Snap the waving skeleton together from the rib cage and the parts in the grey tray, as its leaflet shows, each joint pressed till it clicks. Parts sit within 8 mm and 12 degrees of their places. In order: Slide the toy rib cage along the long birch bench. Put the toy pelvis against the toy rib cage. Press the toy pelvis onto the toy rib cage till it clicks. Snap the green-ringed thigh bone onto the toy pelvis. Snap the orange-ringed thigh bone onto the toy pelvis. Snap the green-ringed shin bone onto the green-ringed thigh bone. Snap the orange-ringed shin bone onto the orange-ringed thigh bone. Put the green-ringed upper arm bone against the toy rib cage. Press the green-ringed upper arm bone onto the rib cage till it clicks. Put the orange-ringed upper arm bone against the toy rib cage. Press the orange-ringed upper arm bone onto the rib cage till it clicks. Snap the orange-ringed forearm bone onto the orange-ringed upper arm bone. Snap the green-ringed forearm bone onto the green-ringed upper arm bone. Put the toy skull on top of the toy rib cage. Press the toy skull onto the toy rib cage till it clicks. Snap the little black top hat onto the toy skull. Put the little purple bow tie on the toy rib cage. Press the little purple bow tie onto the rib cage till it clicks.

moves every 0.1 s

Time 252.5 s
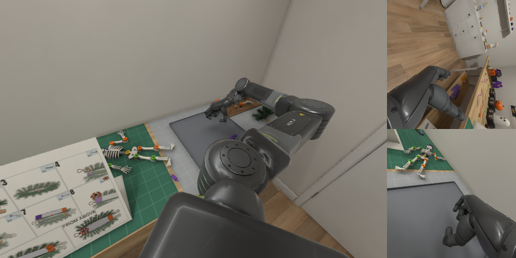C542 R531618400493598482406500534027t516518607i516576608m506543574r490540566l478539559e582560332 L356613120406506534525443579096t515512623i521394624m504394625r487393622l472396602e481619127 E431541

R559502492504481499500
R555513491504481498500
R548524491504483498500
R533531493503487499500
R519532496502492499500
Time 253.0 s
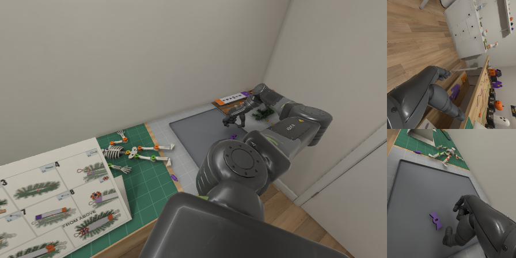C542 R557628396498599487400499505027t516518607i516576608m506543574r490540566l478539559e583565330 L355613120406506534525443579096t515512623i521394624m504394625r487393622l472396602e481619127 E431541

R507523498
R502513499500498499500
hold
hold
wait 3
R498499499
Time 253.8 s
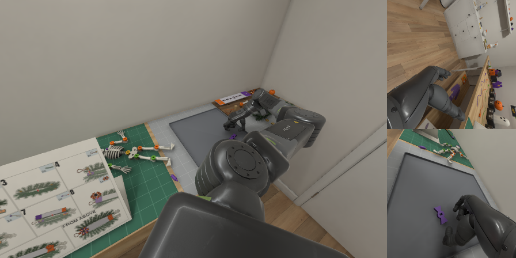C542 R558633396499599487400500502027t516518607i516576608m506543574r490540566l478539559e581568331 L355613120406506534525443579096t515512623i521394624m504394625r487393622l472396602e481619127 E431541

R497498499
hold
hold
hold
R496507486500501500500t500503500i500497500
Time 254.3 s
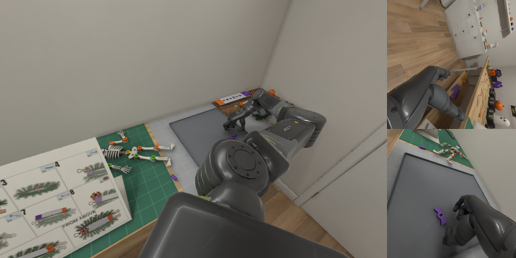C542 R558633396499599488400500503027t516518607i516575608m506543574r490540566l478539559e581568331 L355613120406506534525443579096t515512623i521394624m504394625r487393622l472396602e481619127 E431541

R494514475t501505500i501495500
R495517477
R497513489i501495500
R498508498i500495500
Rt500501500i500495500
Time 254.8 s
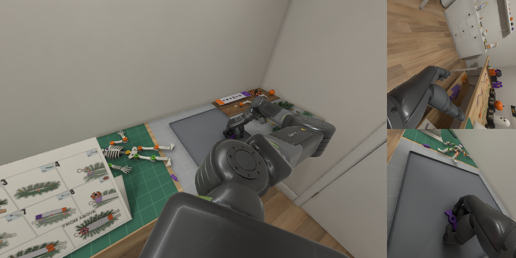C542 R556639389499599488400500503018t517523606i517568608m506543574r490540566l478539559e585571325 L355613120406506534525443579096t515512623i521394624m504394625r487393622l472396602e481619127 E431541

Rt500503500i500495500
R499501500t500504500i501495500
Rt500504500i501495500
Rt500504500i500495500
Rt500504500i500495500
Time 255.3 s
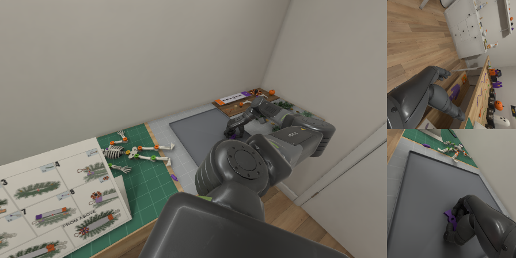C542 R556639389499599488400500503010t517527606i518561608m506543574r490540566l478539559e585571325 L355613120406506534525443579096t515512623i521394624m504394625r487393622l472396602e481619127 E431541

Rt500504500i500495500
Rt500501499i500498499
Rt500504498i501496497m500500498r500500498l501501498
Rt501507497i502492496m500500497r500500497
R499494500t501508497i502492496m500500497l501501497
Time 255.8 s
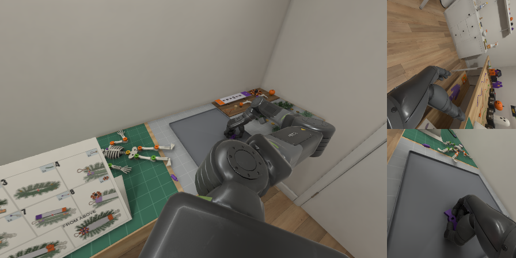C542 R556639389499599488400500503008t518530606i519561608m506543572r490540564l479540557e585571325 L355613120406506534525443579096t515512623i521394624m504394625r487393622l472396602e481619127 E431541

R497482501t500508497i501490496m500500497r500500497
R492467504500499500500t500506497m500500497r500500497l500500498
R484455509501498500500t500502498i501493497m500500497l500500498
R473452513500497500500t499501498i501494497m500500497r500500497l500500498
R463457518500496499500m500500497l500501498
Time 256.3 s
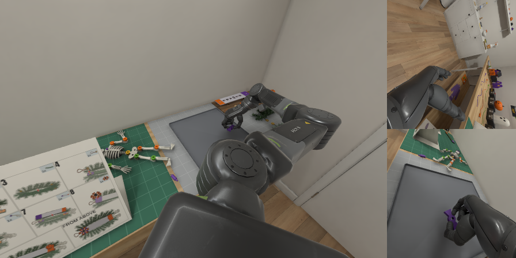C542 R550622393500599488400500501008t518530606i518561608m506543567r490540560l479540554e585564327 L355613120406506534525443579096t515512623i521394624m504394625r487393622l472396602e481619127 E431541

R454468521500494500500t499502498i501493497m500500497r500501497l500501498
R448482522500494500500i501494498l500501498
R443492521500494500500t500502499m500501498
R441497519500494500500i501494497r499501499
R440498515500493500500
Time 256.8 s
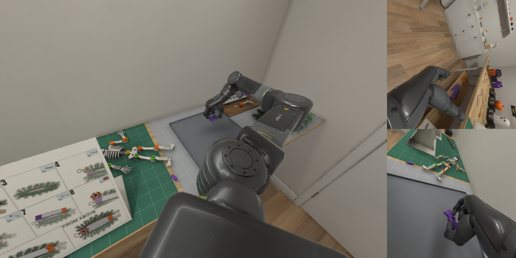C542 R528616401501599488400500492008t518529607i518561608m506544564r490541557l478541552e574561341 L356613120406506534525443579096t515512623i521394624m504394625r487393622l472396602e481619126 E431541

R441499512500493500500
R439499510500493500500
R439499507500494500500
R439499504501494500500
R439499501501494500500
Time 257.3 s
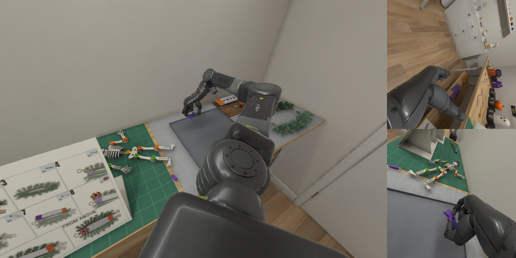C542 R497616405503599488402500480008t518529607i518561608m506544564r490542557l478541552e558559353 L356613120406506534525443579096t515512623i521394624m504394625r487393622l472396602e481619126 E431541

R439499498501494500500
R438499496500494500500
R439500493500494500500
R439500491500494500500
R440499488501494500500
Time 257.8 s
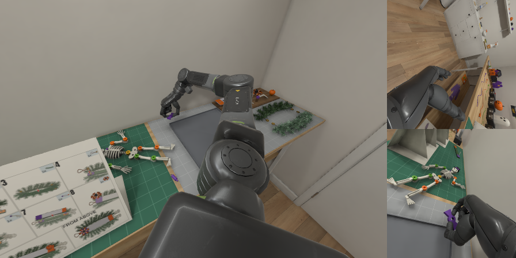C542 R469616402504599488405500470008t518529607i518561608m506544564r490542557l478541552e539555361 L356613120406506534525443579096t515512623i521394624m504394625r487393622l472396602e482619126 E431541

R440499485500494501500
R441499482500494501500
R442500480500495500500
R443499478501495500500
R445499476501494500500e462497501
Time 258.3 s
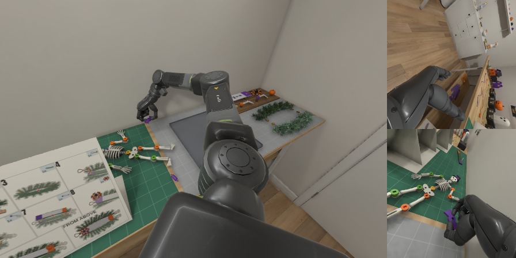C542 R442616393505599489408500461008t518529607i518561608m506544564r490542557l478541552e520554364 L356613120406506534525443579096t515512623i521394624m504394625r487393622l472396602e482619126 E431541

R446499473500494500500e460494499
R447499471500494500500
R447499468500495500500
R449500466500495501500
R450502464500494501500
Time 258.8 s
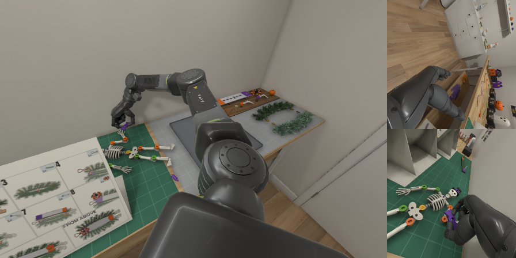C542 R417616378506599489412500453008t518529607i518561608m506544564r490542557l478541552e502553362 L356613120406506534525443579096t515512623i521394624m504394625r487393622l472396602e482619126 E431541

R453507463500494500500
R456514463500495500500e461506489
R460523463500495500500e463509487
R469527470t498502498r500501499e471511488
R480528479500497501500
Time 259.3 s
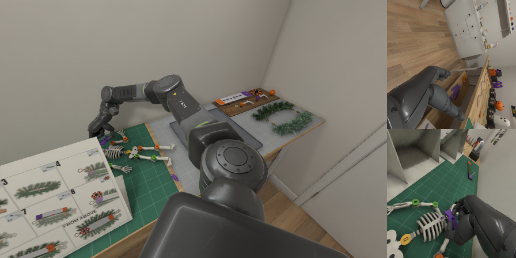C542 R400624363508599489416500446008t518529607i518561608m506544564r490542557l478541552e484557357 L356613120406506534525443579096t515512623i521394624m504394625r487393622l472396602e482619126 E431541

R490522490
hold
hold
Rt500502499
R501499500
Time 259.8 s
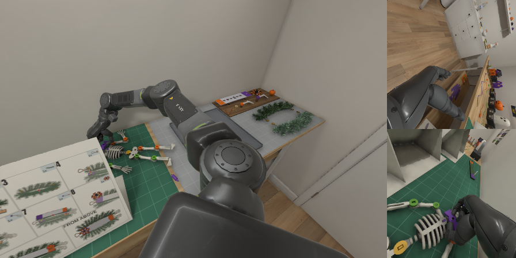C542 R398630360507599489416500445008t517529607i518561608m506544564r490542556l478541552e481560355 L356613120406506534525443579096t515512623i521394624m504394625r487393622l472396602e482619126 E431541

hold
hold
R501500501
hold
hold
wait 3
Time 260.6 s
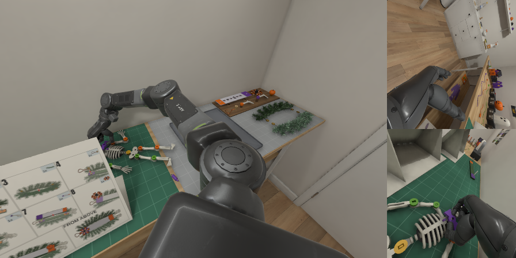C542 R398630360507599489416500445008t517530607i518561608m506544564r490542556l478541552e481560355 L356613120406506534525443579096t515512623i521394624m504394625r487393622l472396602e482619126 E431541

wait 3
R507498495499501500500
R512498492499502500500
R512500493499502500500
R506503497
R501505499
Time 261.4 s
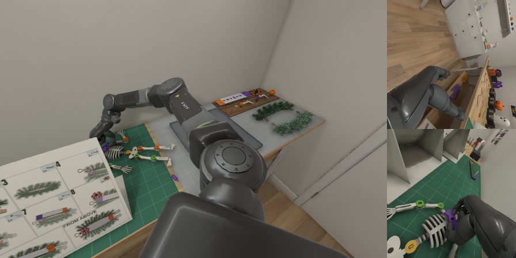C542 R401630358506599488415499447008t517530607i518561608m506544564r490542556l478541552e486559358 L356613120406506534525443579096t515512623i521394624m504394625r487393622l472396602e482619126 E431541

R499506500
R499506500
R500506500
hold
hold
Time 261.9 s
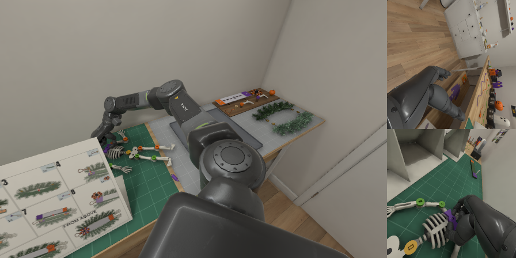C542 R401633358507599488415499447008t517530607i518561608m506544564r490542556l478541552e486561357 L356613120406506534525443579096t515512623i521394624m504394625r487393622l472396602e482619126 E431541

hold
Ri501495498
Rt500501499i500498499
Rt500499500i500501500
Rt500498500
Rt500497500i500502500
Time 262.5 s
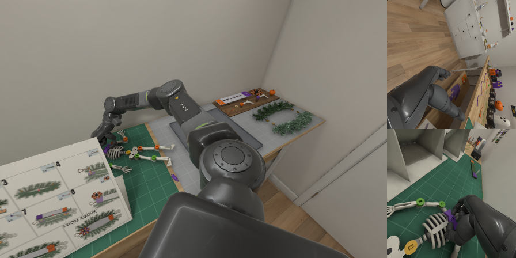C542 R401633358507599488415499447010t517529607i518562609m506544564r490542556l478541552e486561357 L356613120406506534525443579096t515512623i521394624m504394625r487393622l472396602e482619126 E431541

Rt500497500i500502499
Rt500497500i500504500
Rt500499500i499504500m500499503r500499502l500499502
Rt500501500m500500506r500499504l501498503
Rm500499507l500498505
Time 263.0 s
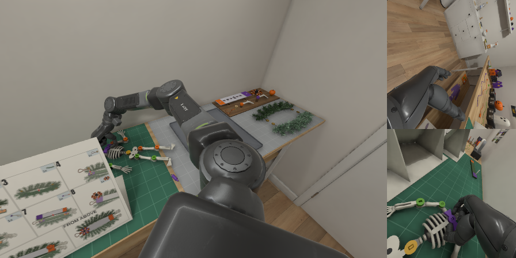C542 R401633358507599488415499447015t517526607i517567608m506544566r490541558l478540553e486561357 L356613120406506534525443579096t515512623i521394624m504394625r487393622l472396602e482619126 E431541

R500498500m500500506r500499506l500500504
R500495500i500500499m500500505l500500503
R500492500r500499505
Rr500500502l501499502
Rr500500502l501500502
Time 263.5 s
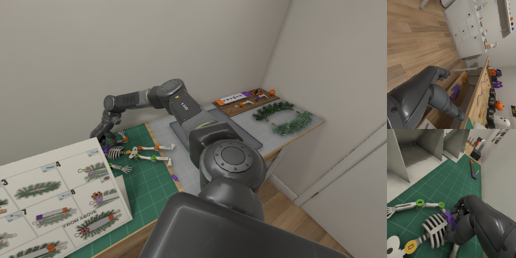C542 R401631358507599488415499447014t517527607i517567608m506544574r490540565l478539558e486560357 L356613120406506534525443579096t515512623i521394624m504394625r487393622l472396602e482619126 E431541

R500499500
Rl500500501
hold
R500498500t501505499i501495500
R500498501
R501497501t500504500
Rt500502500i500495500
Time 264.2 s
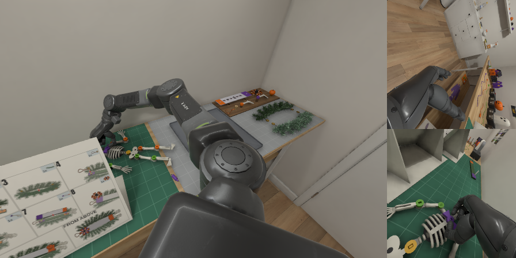C542 R401631358507599488415499447007t518531606i518563608m506544574r490540566l478539560e486560358 L356613120406506534525443579096t515512623i521394624m504394625r487393622l472396602e482619126 E431541

Ri500495500
Rt500502500i500495500
R500500500t500503500i501495500
R500501500t500503500i501495500
R500503500t500503500i501495500
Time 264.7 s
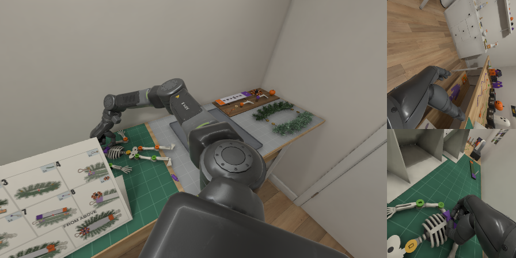C542 R401630358507599488415499447001t518534606i519557608m506544574r490540566l478539560e486560358 L356613120406506534525443579096t515512623i521394624m504394625r487393622l472396602e482619126 E431541

R500506500t500503500i500495500
R500507500t500503500
R500508500t500503500
R501507500
R501502500t500503501
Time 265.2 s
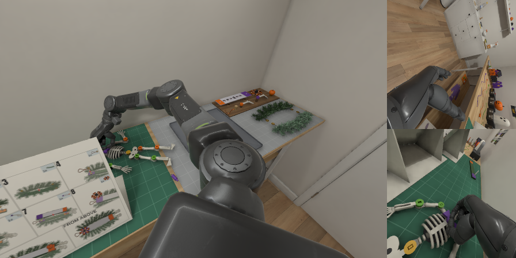C542 R401632359506599488415498447000t518538606i519551607m506544574r490540566l478539560e486561358 L356613120406506534525443579096t515512623i521394624m504394625r487393622l472396602e482619127 E431541

R501500501t500503501e500496500
R501500501t500504500
R501500500t500502500
Rt500505497i501494496m500500499r500500498l500500499
Rt502511493i503489492m500500497r500500497l501500497
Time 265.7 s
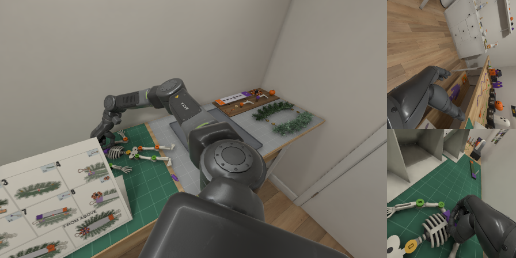C542 R401631358506599488415499447000t517540606i519552608m506544574r490540566l478539560e486560357 L356613120406506534525443579096t515512623i521394624m504394625r487393622l472396602e482619127 E431541

Rt502513492i503487491m500500498r500500498l501500498
R500500500t501505497i501495496
Rt500492500i499510500m500500501r500500501l500500501
R500497500t499484500i498520500m500500502r500500502l500500502
R500492498t499482502i497520501
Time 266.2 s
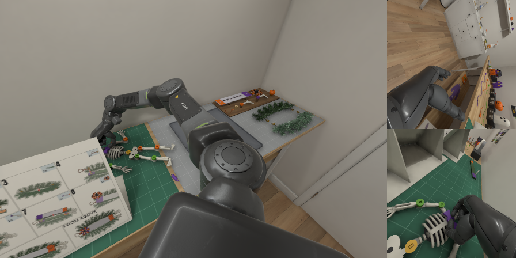C542 R401631358507599488415499447008t517531606i518563607m506544573r490540565l479539559e486560357 L356613120406506534525443579096t515512623i521394624m504394625r487393622l472396602e482619126 E431541

R499483485i498514501m500500502
R498478468t500494500
R497479453e508481504
R497485447e503480501
R497491447
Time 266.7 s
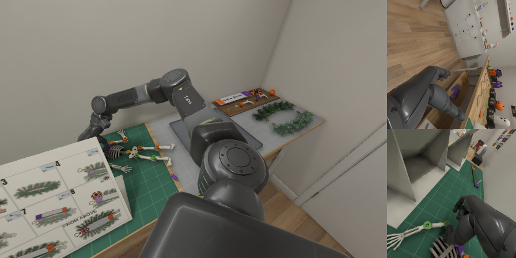C542 R400623341507599488415499447021t517522606i517572608m506544574r490540566l479539559e489553359 L356613120406506534525443579096t515512623i521394624m504394625r487393622l472396602e482620127 E431541

R496493455
R498499472
R499499488499500500500
hold
hold
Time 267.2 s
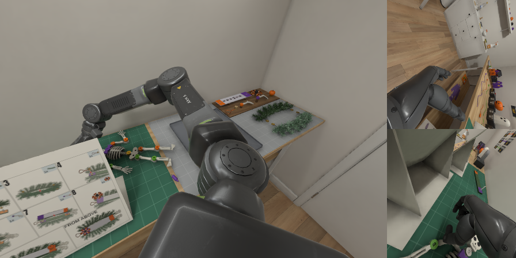C542 R400623331507599488415499447021t517522606i517573608m506544574r490540566l479539559e488551358 L356614120406506534525443579096t515512623i521394624m504394625r487393622l472396602e482619127 E431541

hold
R504497512500501500500t499494501i499505500
R508495525t498489508i498511508
R515492540499504500500t498486514i498516516
R523489548497506499500t499484516i500514516e525500508
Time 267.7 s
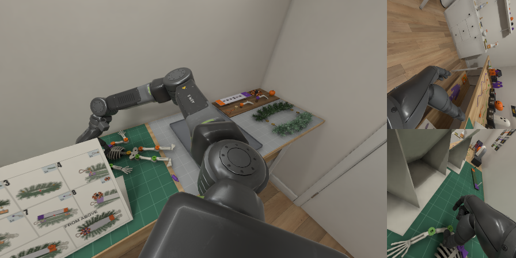C542 R403621341506599487414499449041t515510617i514587620m506544574r490540566l479539559e492552360 L356614120406506534525443579096t515512623i521394624m504394625r487393622l472396602e482619127 E431541

R531484551496510499500t501482511i500517509e535496509
R536480548495513498500t501483504i501512502
R541476544494516498500t500488500i500512499
R545475539494517497500t499493498
R547473532494518498500
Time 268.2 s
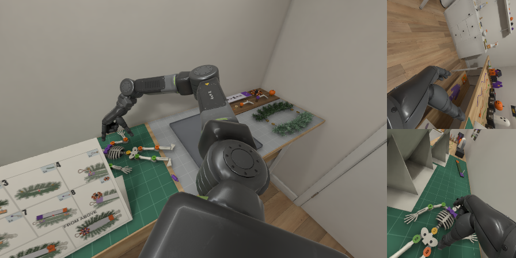C542 R421611362505597477404498471071t515489623i515605624m506544574r490540566l479539559e511550364 L356614120406506534525443579096t515512623i521394624m504394625r487393622l472396602e482619126 E431541

R549474527493518497500
R550476522493518498500
R547479518494516497500
R538485513495513498500
R526490509496509498500
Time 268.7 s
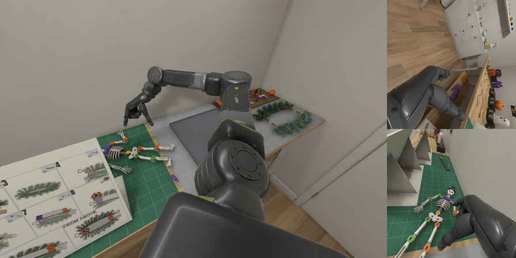C542 R442601371500594467400499497071t515488623i515605624m506544574r490540566l479539559e536553362 L356613120406506534525443579096t515512623i521394624m504394625r487393622l472396602e482619127 E431541

R513495504498505499500
R504498502
hold
hold
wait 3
R497499499
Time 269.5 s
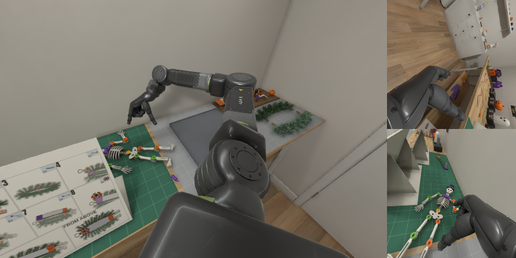C542 R445600372500594466400500500071t515488623i515605624m506544574r490540566l479539559e539554361 L356614120406506534525443579096t515512623i521394624m504394625r487393622l472396602e482619127 E431541

hold
hold
R499500500
hold
hold
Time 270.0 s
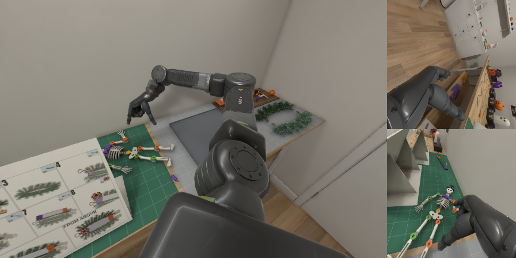C542 R444600372500594466400500500071t515488623i515605624m506544574r490540566l479539559e539554361 L356614120406506534525443579096t515512623i521394624m504394625r487393622l472396602e482619127 E431541

hold
hold
hold
hold
hold
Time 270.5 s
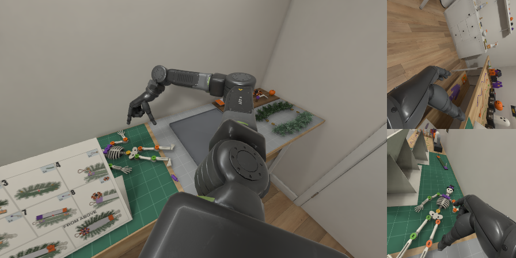C542 R444600372500594466400500500071t515488623i515605624m506544574r490540566l479539559e539554361 L356614120406506534525443579096t515512623i521394624m504394625r487393622l472396602e482619127 E431541

done
